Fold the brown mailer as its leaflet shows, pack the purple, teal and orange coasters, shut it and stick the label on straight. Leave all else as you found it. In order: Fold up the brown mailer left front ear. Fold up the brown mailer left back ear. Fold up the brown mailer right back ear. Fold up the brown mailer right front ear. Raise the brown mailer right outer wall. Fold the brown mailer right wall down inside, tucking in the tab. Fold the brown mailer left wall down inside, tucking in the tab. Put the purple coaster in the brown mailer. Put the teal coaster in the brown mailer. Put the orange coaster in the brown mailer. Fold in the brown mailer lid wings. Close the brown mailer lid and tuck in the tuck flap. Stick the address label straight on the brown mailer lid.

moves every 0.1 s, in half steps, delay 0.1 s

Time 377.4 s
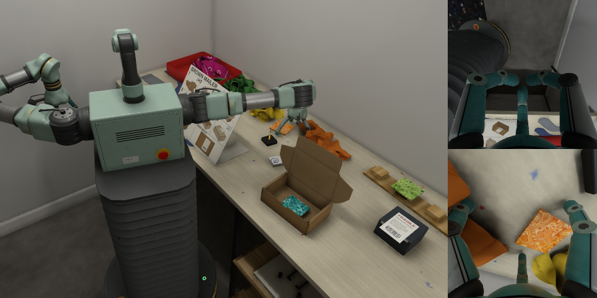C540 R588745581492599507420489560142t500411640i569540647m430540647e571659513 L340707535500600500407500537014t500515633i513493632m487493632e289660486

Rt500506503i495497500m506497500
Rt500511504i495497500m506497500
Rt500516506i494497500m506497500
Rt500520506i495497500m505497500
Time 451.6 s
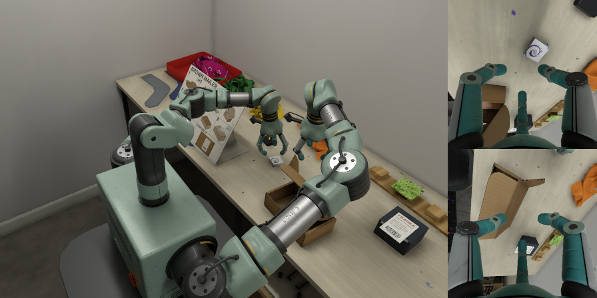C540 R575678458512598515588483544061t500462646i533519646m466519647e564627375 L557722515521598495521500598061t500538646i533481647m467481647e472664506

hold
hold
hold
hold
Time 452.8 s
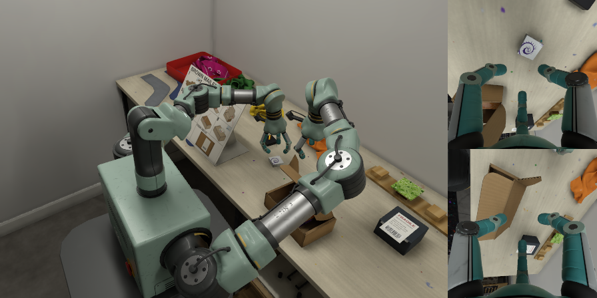C540 R576677458512598516591483538060t500462646i533519646m467519647e562627376 L560721516520598495524500597061t500538646i533481647m467481647e474664511

R466492387519590521500t500504500i496498500m503498500
R464498395517592523500i496498499m504498499
R463508407517592523500t500511497i485491495m515491495
R463518423515592525500t500503499i496497499m504498499e530546447
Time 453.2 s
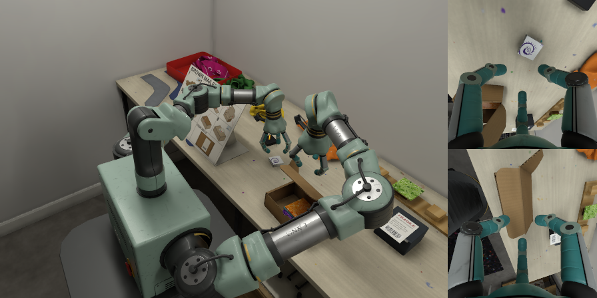C540 R570676439511597521598492485049t500468646i528516646m472516646e571628356 L560721516520598495524500597061t500538646i533481647m467481647e474664511

R464528437513592524500t500511497i487492496m513493496e527552457
R466536449513592526500t500495502i507504503m493504503e525560473
R465542457513592526500e523562479
R463546463513592526500e523568483
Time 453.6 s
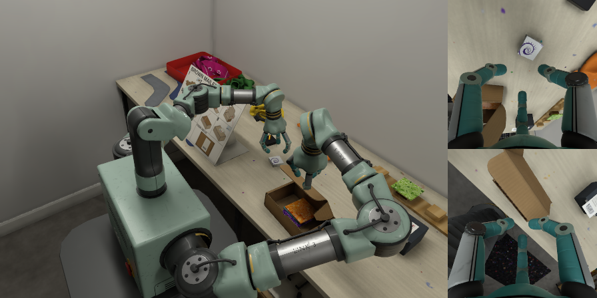C540 R565679429510597524580507440028t500476644i518510643m482511643e575635345 L560721516520598495524500597061t500538646i533481647m467481647e474664511

R463548465513592526500
R463548465513592526500
R463548467513592526500
R465548471513592526500
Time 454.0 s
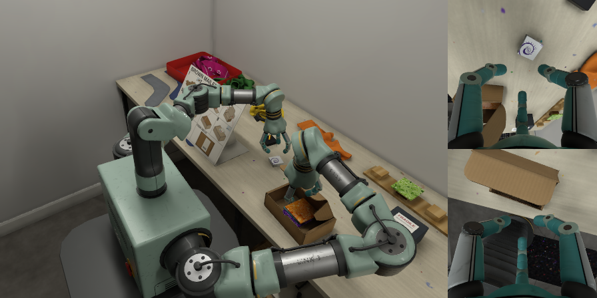C540 R558688421509596527527524407046t500469646i527515647m474515647e579645341 L560721516520598495524500597061t500538646i533481647m467481647e474664511

R467548475513592526500
R471548483513592526500
R472548491513590526500
R476550501513590528500
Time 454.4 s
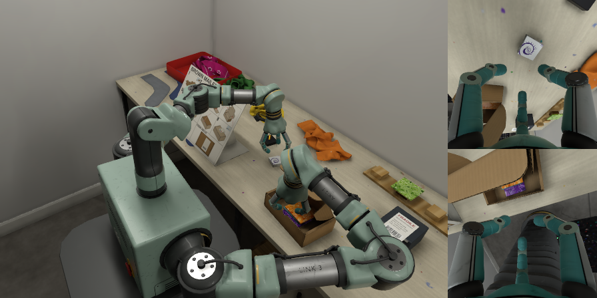C540 R553696417510595530469532410046t500469646i527515647m473515647e580655340 L560721516520598495524500597061t500538646i533481647m467481647e474664511

R480546509513586526500
R486534510509560518500
hold
R496504500502508502500
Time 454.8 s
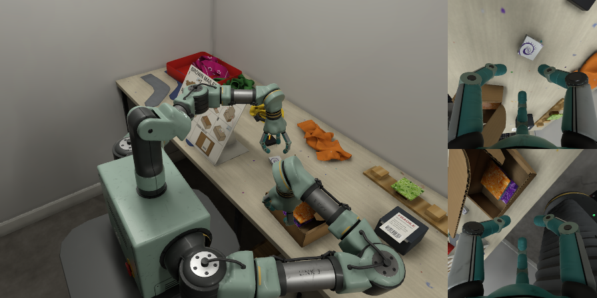C540 R550704418511594532426529440046t500469646i527515647m473515647e581665343 L560721516520598495524500597061t500538646i533481647m467481647e474664511

hold
hold
R494516508506530510500
R491534520509560518500e493564526
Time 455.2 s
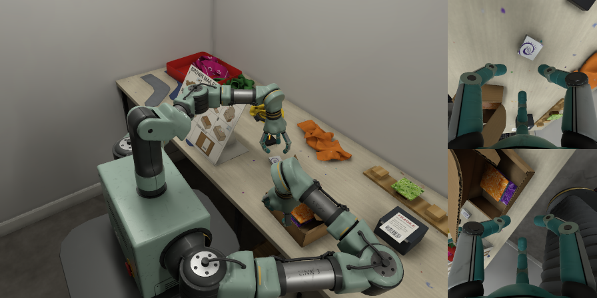C540 R550705418511594532423529443046t500469646i527515647m473515647e581666344 L560721516520598495524500597061t500538646i533481647m467481647e474664511

R487550530513586526500
R489552534513590526500
R489552534515590527500e489556528
R491550534515590527500e491526526
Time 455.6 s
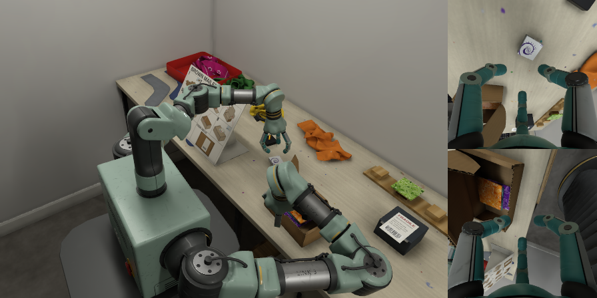C540 R549711422512594533406521475046t500469646i527515647m473515647e579677349 L560721516520598495524500597061t500538646i533481647m467481647e474664511

R505548540515586527500e493518520
R522542549513578524500e493518520
R548534556509556518500e494524514
R562522554506536510500
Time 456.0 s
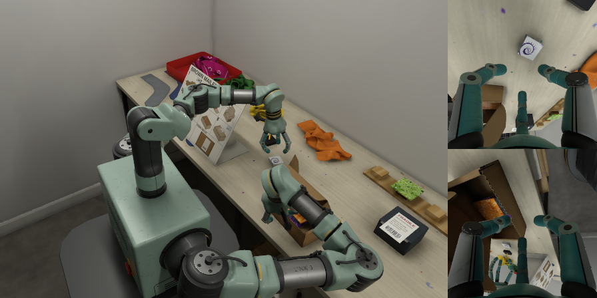C540 R549719429515593534404505529046t500469646i527515647m473515647e578680354 L559721516520598495524500597061t500538646i533481647m467481647e474664511

R566512546504516504500
R559506538
R553506532
R551508530
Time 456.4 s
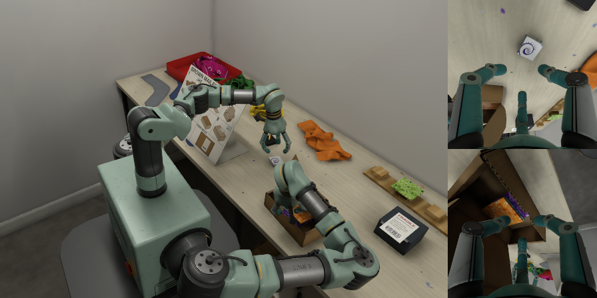C540 R561724440516593533413498549046t500469646i527515647m473515647e577681356 L560721516520598495524500597061t500538646i533481647m467481647e474664511

R547514528500500502500
R543522525498500504500
R533534521498500506500
R526542515496500506500
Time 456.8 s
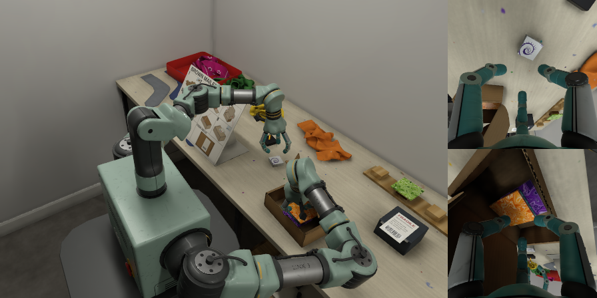C540 R570726445515593533413497549046t500469646i527515647m473515647e577683358 L559721516520598495524500597061t500538646i533481647m467481647e474664511

R518548509494498512500
R510550504489498518500
R504546500489496522500
R500540498489498520500
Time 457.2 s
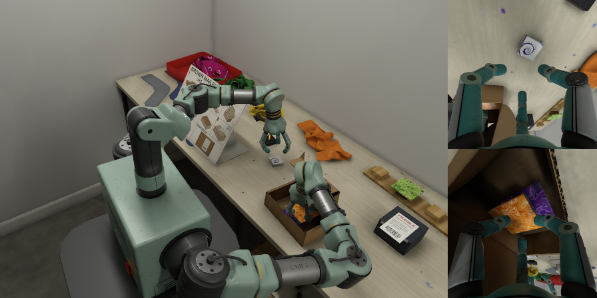C540 R574733448509595529413494548046t500469646i527515647m473515647e575686360 L559721516520598495524500597061t500538646i533481647m467481647e474664511

R500526498494498514500
hold
hold
hold
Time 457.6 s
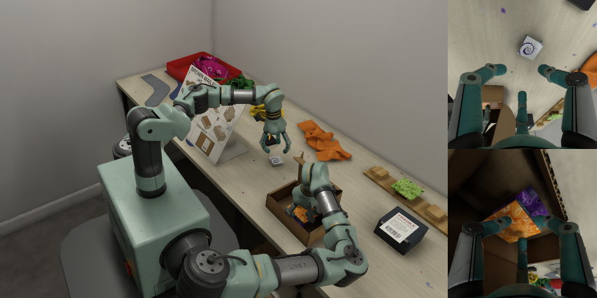C540 R574737448501597525413489548045t500471645i527515647m473515647e575688361 L559721516520598495524500597061t500538646i533481647m467481647e474664511

Rt500497502 L513490482486496496500
L527476467472490493500
Rt500496503 L540464453462486489500
L542462451460486489500
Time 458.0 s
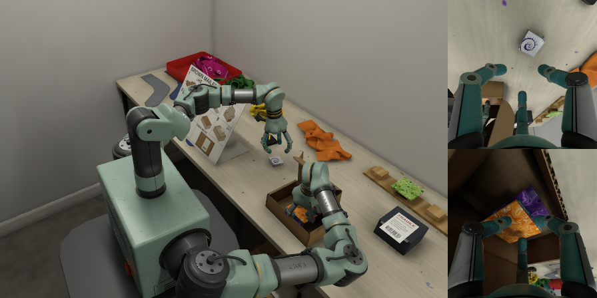C540 R574737448501597525413489548045t500471645i527515647m473515647e574688362 L562719514522597489522506597061t500539646i534481647m467481647e475664510

L542462449460486489500
Rt500495502 L540466447462486489500
L536476437468482493500
Rt500494502 L528488429476480499500
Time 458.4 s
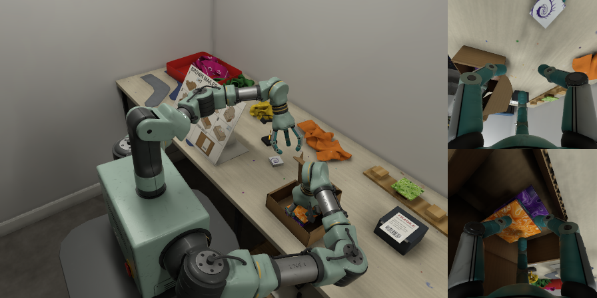C540 R574737448501597525413489548045t500471646i527515647m473515647e574687362 L570712505530590469515528595061t500539646i534481647m467481647e480665508

L515500424486482504500
Rt500494502 L500508432492486504500
Rt500494502 L480514453
L463514477500496502500
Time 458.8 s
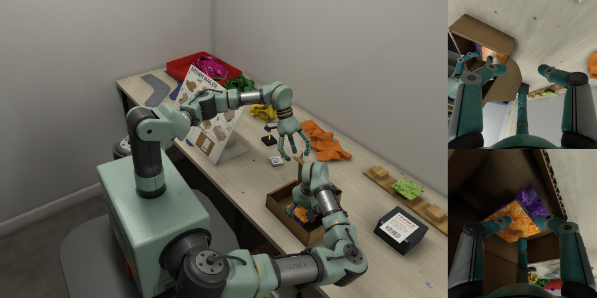C540 R574737448501597525413489548045t500470646i527515647m473515647e574687362 L574711493534586463505538592061t500539646i534481647m467481647e481668507

Rt500493502 L448508496506500504500
L442504502512500508500
L438506498
L440508488506500504500
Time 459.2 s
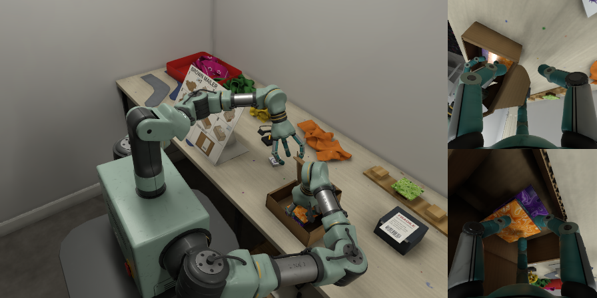C540 R574737448501597525413489548046t500469646i527515647m473515647e574687362 L566712491533588465502536593061t500539646i534481647m466481647e475670510

L443512476
L447514466
Rt500493502 L456516454m502500499
L464514453m502500499
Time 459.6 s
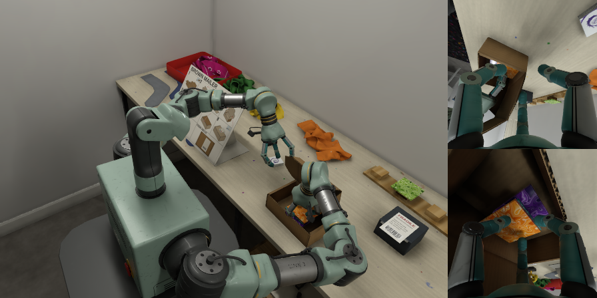C540 R574737448501597525413489548046t500469646i527515647m473515647e574688362 L556714488531589468501533594062t500539646i534481647m465481647e466671514

L479510461m502500499
L491506484
Rt500493503 L503498518m501499500
L510492550500504500500
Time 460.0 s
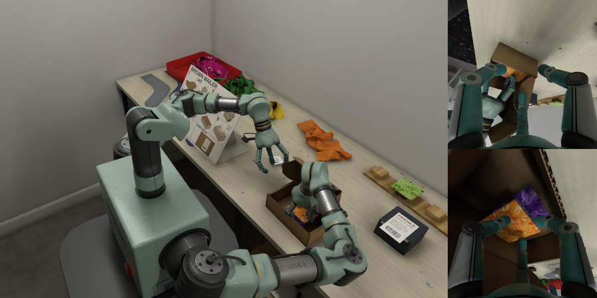C540 R574737448501597525413489548046t500469646i527515647m473515647e574688362 L552716482531589468501533594061t500539646i534481647m467482646e463673515

L516488569502516494500
L522490573504530490500m499500500
Rt500493502 L524492563507538484500
L524490553509540482500
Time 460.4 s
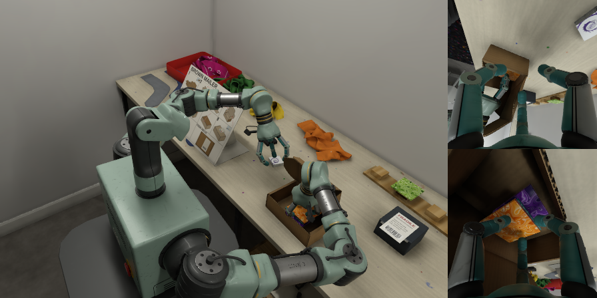C540 R574737448501597525413489548046t500469647i527515647m473515647e574687362 L554714493531589466510533594061t500539646i534481647m468481646e464671515

L523484529511538478500
L522480509511538474500
L522478493511536470500
L522478489509534470500
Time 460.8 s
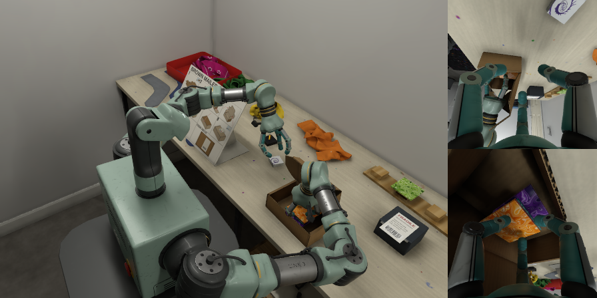C540 R574737448501597525413489548046t500469647i527515647m473515647e574687362 L559712500533587463536525590061t500539646i534481647m467481646e467669514

L524478489509534470500
L524478489509534470500
L524476491511534470500
Rt500493501 L522478489511534470500
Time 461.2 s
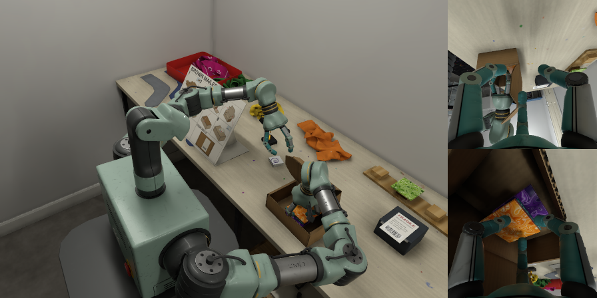C540 R574737448501597525413489548046t500469647i527515647m473515647e574687362 L563707498540582460558512581061t500539646i534481647m467481646e468669514

L522478489511534472500
L522478489509534470500
L522476489509534470500
Rt500494502 L520478489509532472500
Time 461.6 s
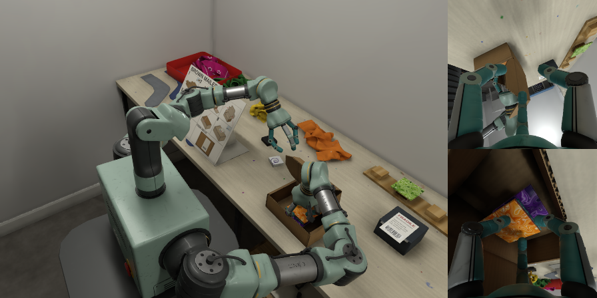C540 R574737448501597525413489548046t500469646i527515647m473515647e574688362 L568703497545578456574495567061t500539646i534481647m467481646e469669513

L514486490507522482500
L506494494502512490500
Rt500494503 L500500496
Rt500495503
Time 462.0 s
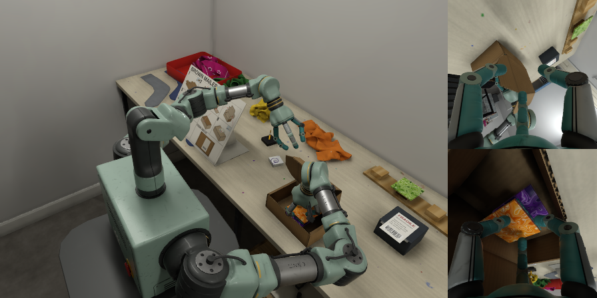C540 R574737448501597525413489548046t500469646i527515647m473515647e574688362 L571700496548573452582483555061t500539646i534481647m467481646e472669512

hold
hold
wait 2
L500504498
Rt500494502
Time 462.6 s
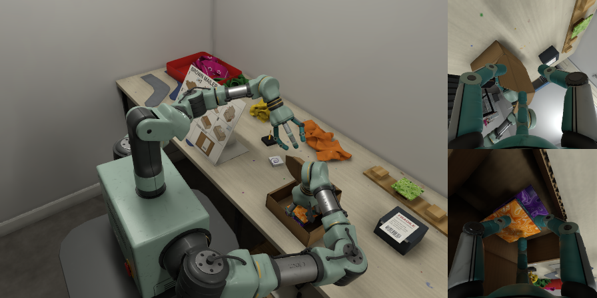C540 R574737448501597525413489548046t500470647i527515647m473515647e574687362 L571700496548573451582482554061t500539646i534481647m467481646e471670512

hold
hold
L509514468492502490500
L518528445485502481500
L510536432483502479500
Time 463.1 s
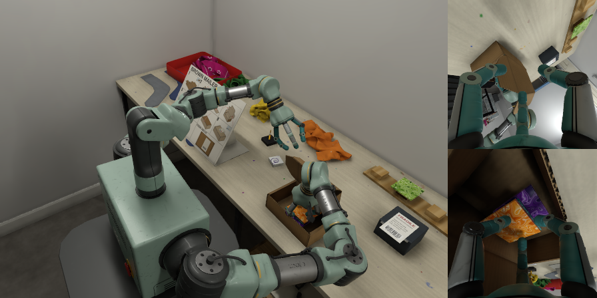C540 R574737448501597525413489548046t500469647i527515647m473515647e574687362 L571700496549572451582482554061t500539646i534481647m467481646e472671512

L496528446486496488500
L485518465486486502500
L485512481482478513500
L486510490477474521500m500498501
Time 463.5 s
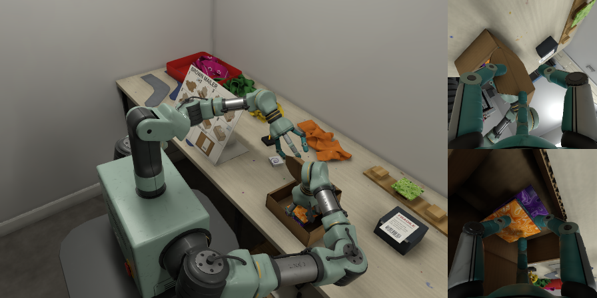C540 R574737448501597525413489548046t500469647i527515647m473515647e574687362 L572705486555563445579480558060t500539646i534481647m467483646e468680512

L488510494475472525500m499497501
Rt500495501 L488510492475472525500m499497501
L490510490475472525500m499497501
L490510488475472525500
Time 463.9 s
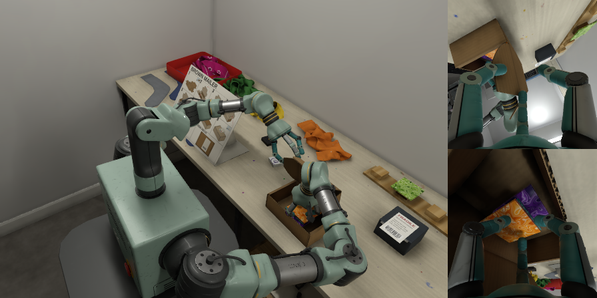C540 R574737448501597525413489548046t500469647i527515647m473515647e574688362 L570707485556562445571498570060t500539646i534481647m467482646e466682513

L491508484475472525500m499497501
L493508482475472525500i499499500
Rt500495502 L495508476475472525500
L499508470475472525500
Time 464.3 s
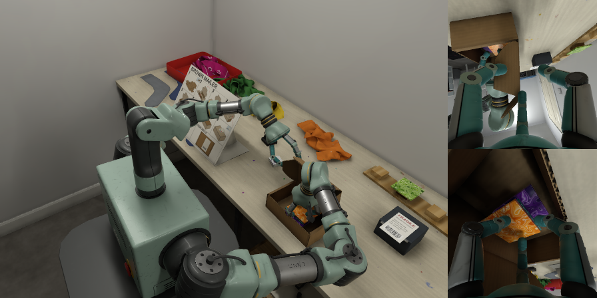C540 R574737448501597525413489548046t500469646i527515647m473515647e574688362 L569708484556562445555522581060t500539646i534481647m468481647e464683513

L505510462475474523500
L516510451473476521500i500498500m495497501
Rt500496502 L528508439471480519500
L536504439472486511500m498496500
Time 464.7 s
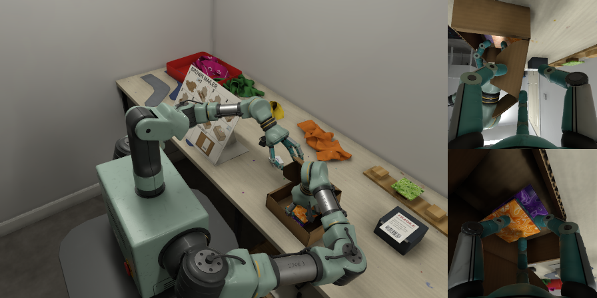C540 R574737448501597525413489548046t500468646i527515647m473515647e574688362 L569709479556561445536542583061t500539646i534481646m466482647e464684513

L540502445472490505500
L529502463m500499500
Rt500495503 Lm501501500
Li499499500m502502499
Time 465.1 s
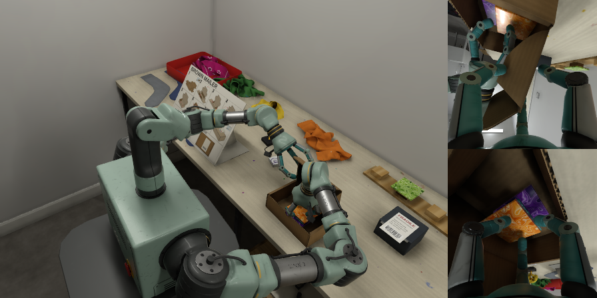C540 R574737448501597525413489548045t500470646i527515647m473515647e574688362 L575710470557555439528557577063t500539646i534480646m465478647e470689509

hold
Rt500494502 Lm501502500
Lt500491500i500500501m508505500
Lt500487501i494504500m507504502
Lt500487501i493504502m508504502
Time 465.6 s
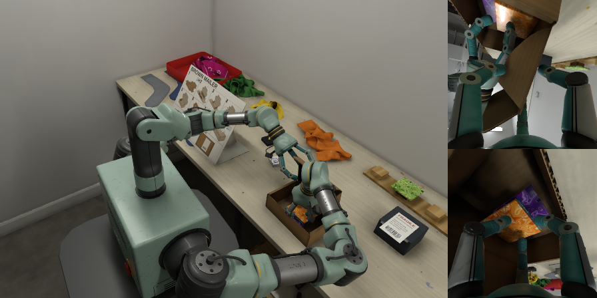C540 R574737448501597525413489548045t500470647i527515647m473515647e574687362 L576710469558555439528557577060t500537647i534480647m467481647e470689509

Lt500486500i493504502m509505501
Lm510506499
Lt500492499m511507498
L500500496498500500500t500490498m512506498
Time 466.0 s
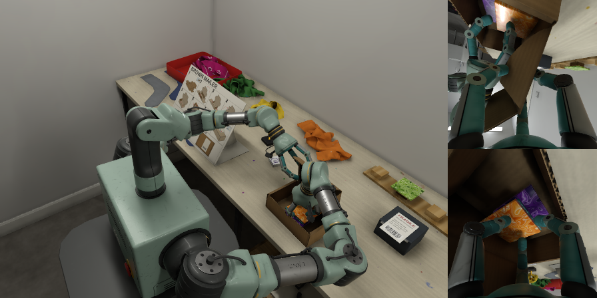C540 R574737448501597525413489548045t500470647i527515647m473515647e574687362 L576709470558555439528557577039t500521648i530483649m477487648e470689509

Lt500489497m512505497
Lt500488496m513505497
Rt500494501 L496502494m513504495
Lt500495496m511501495
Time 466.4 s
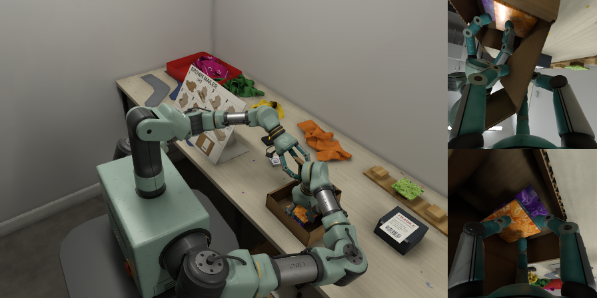C540 R574737448501597525413489548045t500470647i527515647m473515647e574687362 L576709470558554439528557577028t500515647i530483649m485493647e470689509

hold
Rt500494502
hold
Lt500503500i492504497m494497500
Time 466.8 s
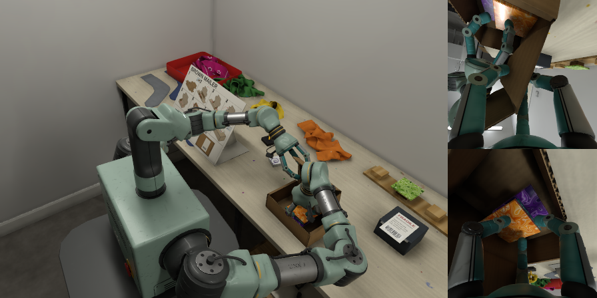C540 R574737448501597525413489547046t500469646i527515647m473515647e574688362 L577709470558554439528557577024t500513645i530483649m489495646e471689509

Lt500504500i489506499m493496499
Lt500505500m493495499
Lm494494499
Lt500500499m495494500
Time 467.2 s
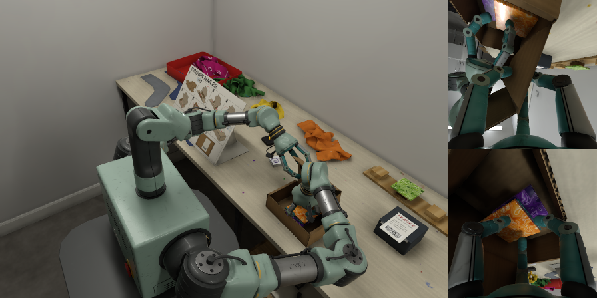C540 R574737448501597525413489547046t500469646i527515647m473515647e574688362 L576709469558554439528557577026t500517645i524487649m483493645e470689509

Lt500495499m499495501
Lt500491499m504498503
hold
Rt500495503
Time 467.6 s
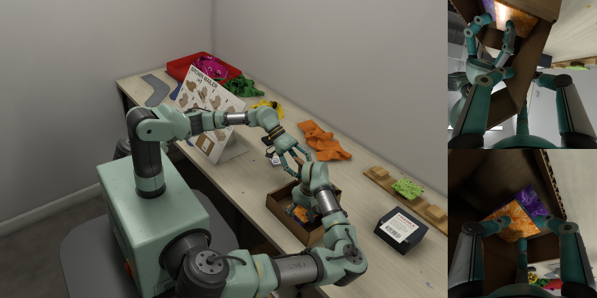C540 R574737448501597525413489547046t500469646i527515647m473515647e574688362 L576709469558554439528557577029t500518645i521488649m479488645e470689509

hold
hold
Rt500494502
hold
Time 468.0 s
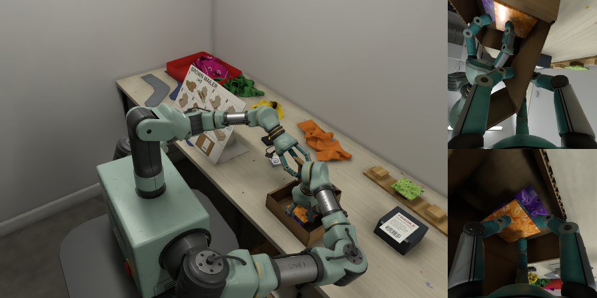C540 R574737448501597525413489548046t500470647i527515647m473515647e574687362 L576709470558554439528557577026t500515646i521488649m481488648e470689509

hold
Lt500504501i488507497m507506498
Lt500506502i487508496m510509497
Lt500507502m510510496
Lt500505501m512508495
Lt500501500m511503495
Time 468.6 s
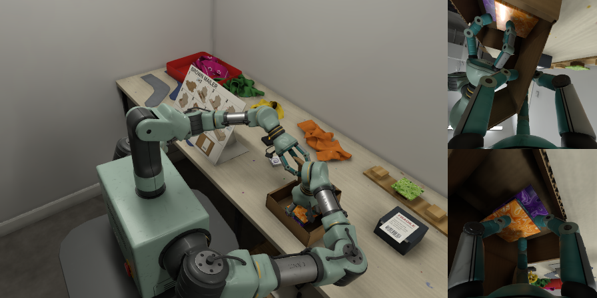C540 R574737448501597525413489548046t500469647i527515647m473515647e574687362 L576709469558554439528558577019t500520648i514493648m485495647e470689509

Lt500497499m510497496
Rt500494501 Lt500495499m508490497
hold
hold
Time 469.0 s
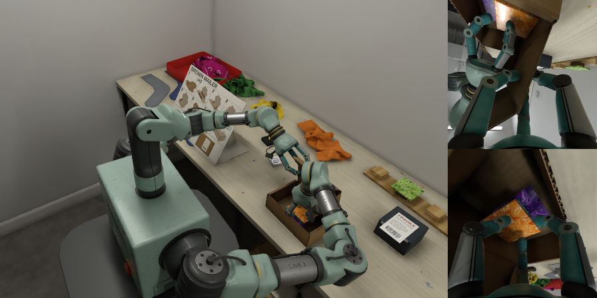C540 R574737448501597525413489548046t500469647i527515647m473515647e574687362 L576709469558554439528558577015t500520647i512493647m487496645e470689509

Lt500498499m497495502
Lt500498499m496492503
Lt500497498m495489504
Lt500496498m497488503
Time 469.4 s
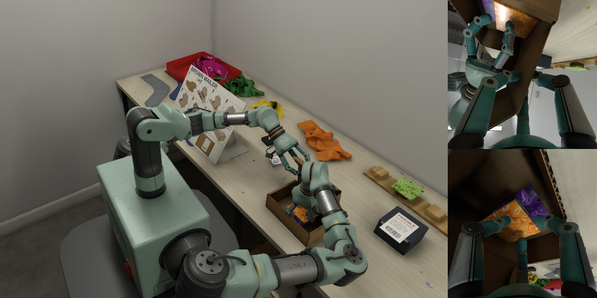C540 R574737448501597525413489548046t500469646i527515647m473515647e574688362 L576710470558554439528558577016t500518647i511493647m484493646e470689509

Rt500495502 Lt500497499i498502499m500493502
Lt500499500i499501500m502501499
Lt500501500i501500500m502505498
Lt500503500i502499500m501503498
